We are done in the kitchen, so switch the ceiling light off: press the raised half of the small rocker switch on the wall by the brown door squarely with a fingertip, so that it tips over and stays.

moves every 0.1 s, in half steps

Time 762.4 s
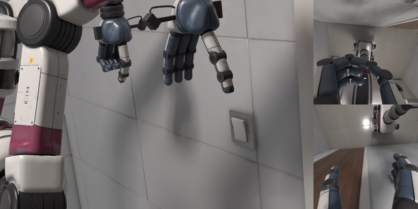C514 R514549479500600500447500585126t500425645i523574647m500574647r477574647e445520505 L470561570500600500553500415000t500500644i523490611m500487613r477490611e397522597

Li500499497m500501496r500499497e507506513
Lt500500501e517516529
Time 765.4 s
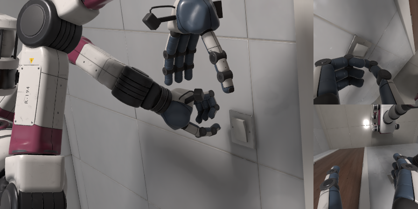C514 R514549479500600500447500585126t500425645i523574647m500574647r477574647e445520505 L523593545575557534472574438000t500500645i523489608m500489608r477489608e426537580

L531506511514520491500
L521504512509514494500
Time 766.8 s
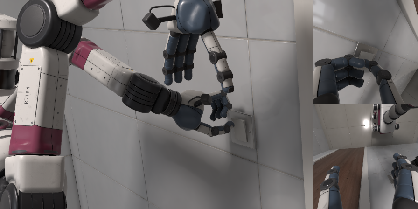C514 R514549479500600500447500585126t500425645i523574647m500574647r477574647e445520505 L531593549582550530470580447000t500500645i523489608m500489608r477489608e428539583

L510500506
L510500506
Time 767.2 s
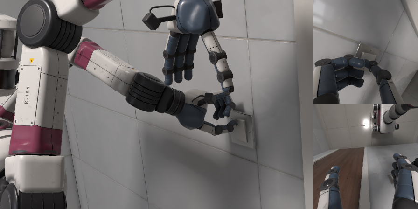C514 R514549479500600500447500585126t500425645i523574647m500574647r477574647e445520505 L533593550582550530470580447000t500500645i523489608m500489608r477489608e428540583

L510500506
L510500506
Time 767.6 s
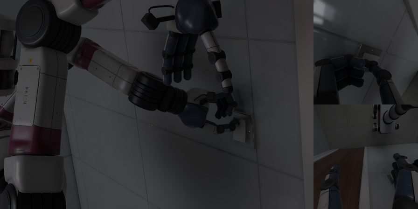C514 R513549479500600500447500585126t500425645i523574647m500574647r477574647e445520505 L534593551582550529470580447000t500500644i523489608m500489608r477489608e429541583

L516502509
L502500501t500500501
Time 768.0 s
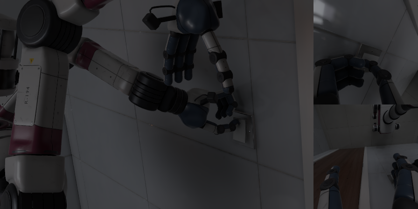C514 R514549479500600500447500585126t500425645i523574647m500574647r477574647e445520505 L534593551581550530470580447000t500500645i523489608m500489608r477489608e429541583

L502500501t500500501
hold
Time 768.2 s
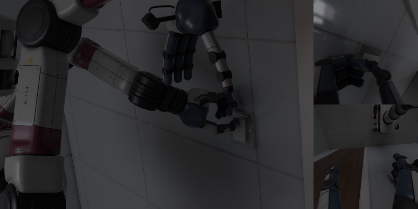C514 R513549479500600500447500585126t500425645i523574647m500574647r477574647e445520505 L534593551582550530470580447000t500500645i523489608m500489608r477489608e429541583

hold
L488500493
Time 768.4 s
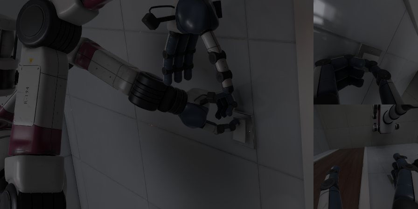C514 R514549479500600500447500585126t500425645i523574647m500574647r477574647e445520505 L534593551582550530471580447000t500500645i523489608m500489608r477489608e429541583

L467500481
L442498472
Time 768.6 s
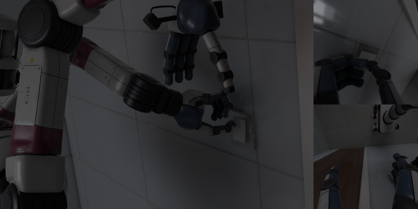C514 R514549479500600500447500585126t500425645i523574647m500574647r477574647e445520505 L530593549582550530471580447000t500500645i523489608m500489608r477489608e427539582

L426492472e467468499
L418486484
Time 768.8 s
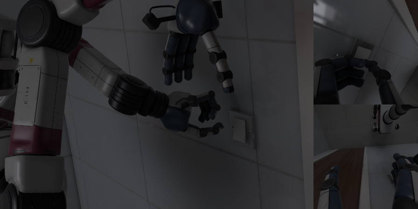C514 R514549479500600500447500585126t500425645i523574647m500574647r477574647e445520505 L522592546582549529471580447000t500500646i523489608m500489608r477489608e424536582

L421482496
L432482506
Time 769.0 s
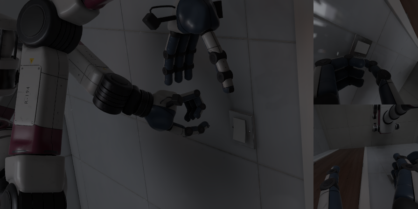C514 R514549479500600500447500585126t500425645i523574647m500574647r477574647e445520505 L513590546582549529471580447000t500500646i523489608m500489608r477489608e419531583

L446486506
L470492505
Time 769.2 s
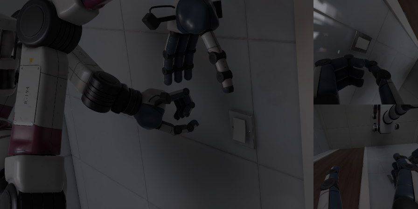C514 R513549479500600500447500585126t500425645i523574647m500574647r477574647e445520505 L508589547582549529471580447000t500500646i523489608m500489608r477489608e415529585

hold
hold
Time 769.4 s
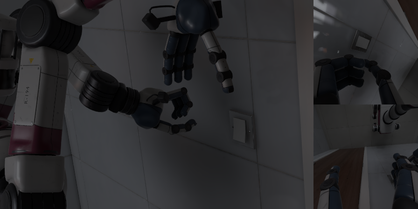C514 R514549479500600500447500585126t500425645i523574647m500574647r477574647e445520505 L508589547582550529471580447000t500500646i523489608m500489608r477489608e414528585

hold
hold
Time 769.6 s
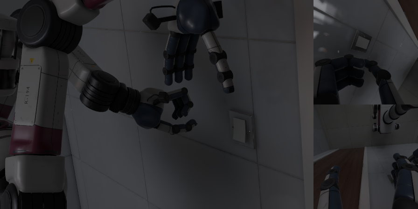C514 R514549479500600500447500585126t500425645i523574647m500574647r477574647e445520505 L508589547582550530471580447000t500500646i523489608m500489608r477489608e414528585

hold
hold
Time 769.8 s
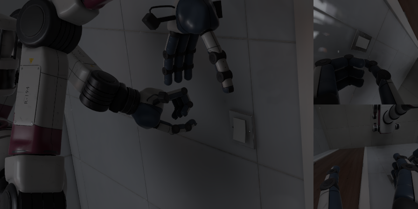C514 R514549479500600500447500585126t500425645i523574647m500574647r477574647e445520505 L508589547582550530471580447000t500500646i523489608m500489608r477489608e414528585

hold
hold
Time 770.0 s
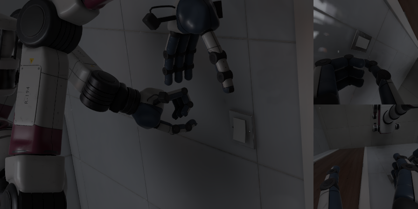C514 R514549479500600500447500585126t500425645i523574647m500574647r477574647e445520505 L508589547582550530471580447000t500500646i523489608m500489608r477489608e414528585

hold
hold
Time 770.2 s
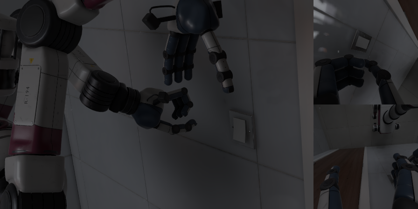C514 R514549479500600500447500585126t500425645i523574647m500574647r477574647e445520505 L508589547582550530471580447000t500500646i523489608m500489608r477489608e414528585

hold
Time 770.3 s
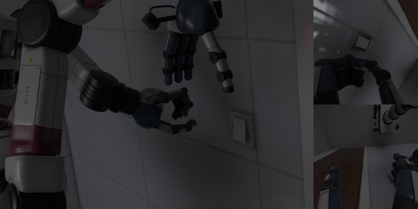C514 R514549479500600500447500585126t500425645i523574647m500574647r477574647e445520505 L508589547582550530471580447000t500500646i523489608m500489608r477489608e414528585

hold
hold
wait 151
done
